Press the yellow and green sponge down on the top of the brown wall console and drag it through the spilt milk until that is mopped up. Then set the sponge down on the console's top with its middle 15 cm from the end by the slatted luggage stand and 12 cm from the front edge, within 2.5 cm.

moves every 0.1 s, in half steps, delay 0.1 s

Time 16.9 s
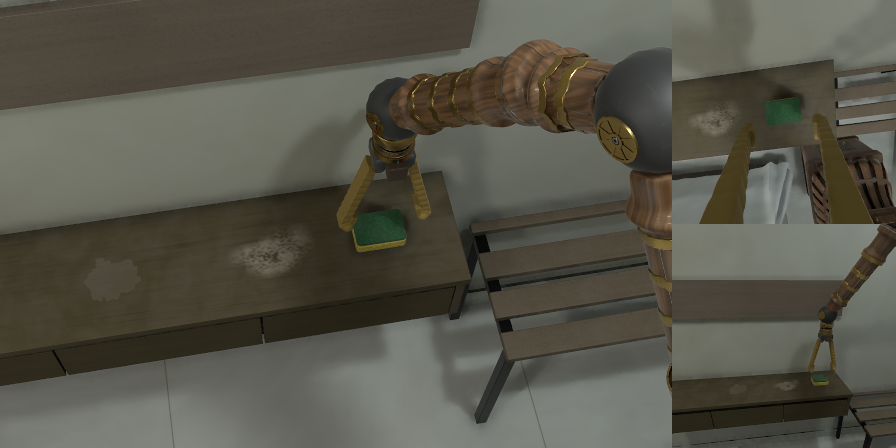C561 R524894475500600500598500519115

hold
hold
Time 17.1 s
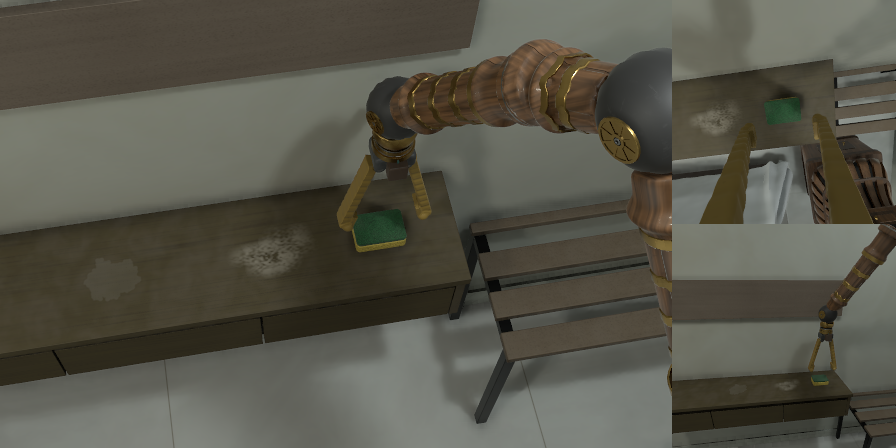C561 R524894475500600500598500519115

hold
hold
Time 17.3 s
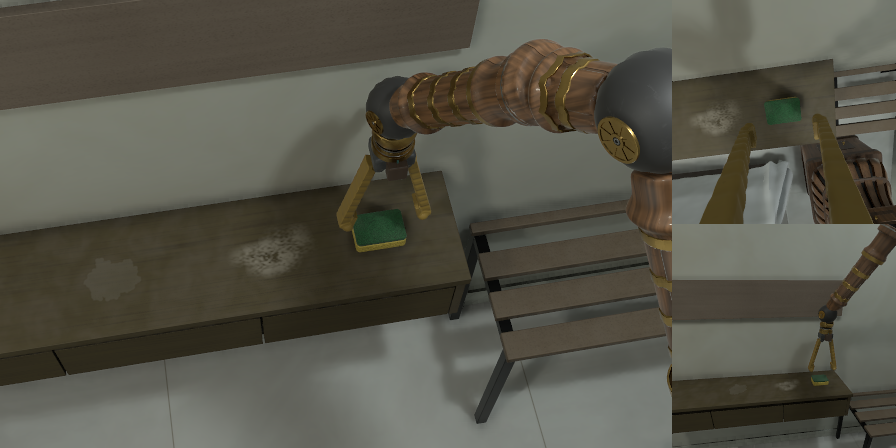C561 R524894475500600500598500519115

hold
hold
